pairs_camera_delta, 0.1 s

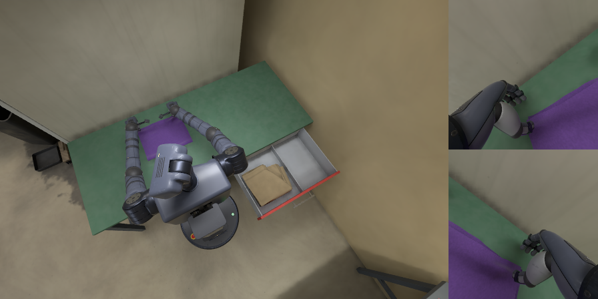R -386 -276 1519, -7 28 96, -47 -86 22, 47, tips 15 16 125, 21 78 125, 4 78 126, -13 79 122, -28 80 109. L -621 -170 1471, -7 28 96, 47 85 -22, 48, tips 15 -15 124, 21 -78 126, 4 -78 125, -13 -78 122, -28 -80 110. Base. Camera 2183, 1 -38 -92

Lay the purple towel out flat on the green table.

R: position x=+0 y=-1 z=-2 rotation rx=-0.1 ry=+0.0 rz=-0.1 grip=+1 thumb thumb_x=+0 thumb_y=+0 thumb_z=+0 index index_x=+0 index_y=+0 index_z=+0 middle middle_x=+0 middle_y=+0 middle_z=+0 ring ring_x=+0 ring_y=+0 ring_z=+0 little little_x=+0 little_y=+0 little_z=+0 | L: position x=+0 y=+0 z=-2 grip=+1 thumb thumb_x=+0 thumb_y=+0 thumb_z=+0 index index_x=+0 index_y=+0 index_z=+0 middle middle_x=+0 middle_y=+0 middle_z=+0 little little_x=+0 little_y=+0 little_z=+0 | base forward=+0 left=+0 turn_left=+0.0
